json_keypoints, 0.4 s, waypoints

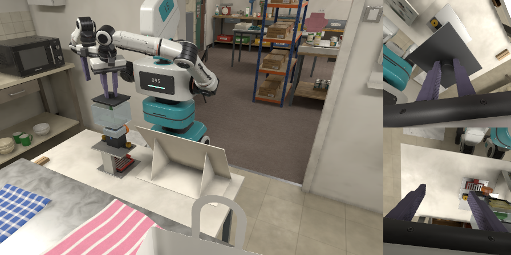R 270 -279 398, 0 0 -100, -1 100 0, 90. L 388 -73 399, -13 -21 -97, 86 -52 0, 26. Base. Camera 1167 706 810, -78 -39 -48, -45 89 0
{"right": {"points": [270.5, -278.7, 518.0, 270.8, -334.0, 398.2, 270.1, -224.2, 397.8]}, "left": {"points": [403.5, -47.8, 515.0, 408.3, -85.1, 398.7, 368.6, -61.2, 398.7]}, "base": [0.0, 0.0, 0.000]}

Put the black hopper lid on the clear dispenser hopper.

{"right": {"points": [269.9, -278.6, 518.1, 270.8, -333.8, 398.3, 270.3, -224.0, 398.0]}, "left": {"points": [392.3, -68.0, 505.8, 386.2, -99.7, 389.8, 368.7, -89.4, 389.7]}, "base": [-0.7, 0.0, 0.000]}
